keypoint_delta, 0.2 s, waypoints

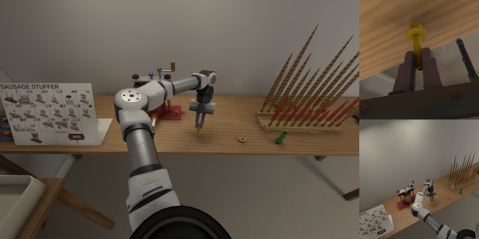R 94 522 484, -11 91 -39, 95 -2 -31, 11. Base. Camera 608, 0 70 71, 100 0 0

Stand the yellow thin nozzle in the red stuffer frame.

R476489503509506512486504513 B500500500
